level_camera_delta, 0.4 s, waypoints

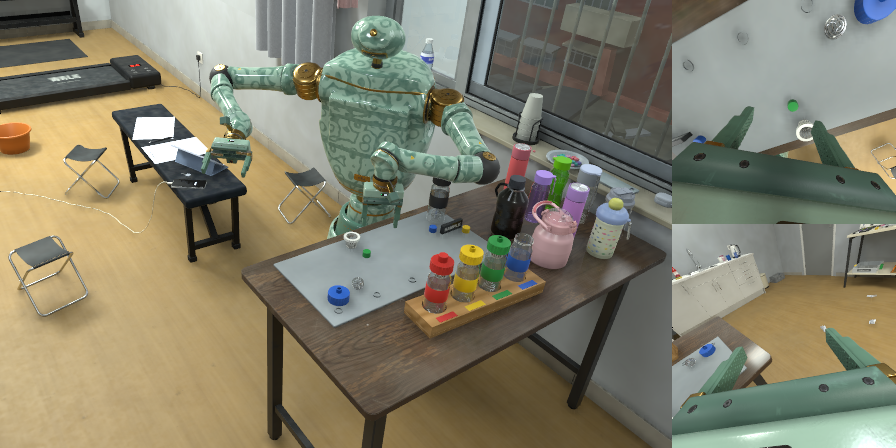R -287 864 1623, -11 30 -95, -99 1 12, 110. L 183 944 1504, -1 100 0, -100 -1 1, 81. Base. Camera 1840, 3 54 84, 100 -6 0

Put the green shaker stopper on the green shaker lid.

R500500500 L471561523500491500500 B500500500
